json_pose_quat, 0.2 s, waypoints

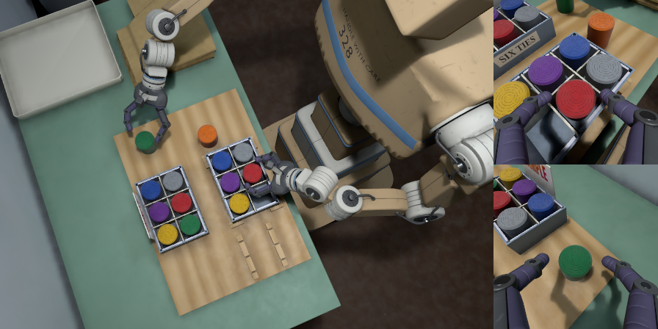R 598 -197 104, 55 48 -68, 66 -75 0, 70, tips 0 -44 146, 0 43 146. L 374 42 84, 48 -54 -69, -75 -66 0, 64, tips 0 41 146, 0 -40 147. Base. Camera 510 270 1315, -10 -20 -97, -89 45 0
{"right": {"position": [0.598, -0.197, 0.104], "rotation": [0.138, -0.859, -0.323, -0.372], "gripper": 0.070, "thumb": [0.000, -0.044, 0.146], "index": [0.000, 0.043, 0.146]}, "left": {"position": [0.374, 0.042, 0.084], "rotation": [0.161, 0.838, -0.381, 0.357], "gripper": 0.064, "thumb": [0.000, 0.041, 0.146], "index": [0.000, -0.040, 0.147]}, "base": [0.000, 0.000, 0.000]}

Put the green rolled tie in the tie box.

{"right": {"position": [0.603, -0.193, 0.088], "gripper": 0.064, "thumb": [0.000, -0.041, 0.146], "index": [0.000, 0.039, 0.146]}, "left": {"position": [0.374, 0.043, 0.104]}}
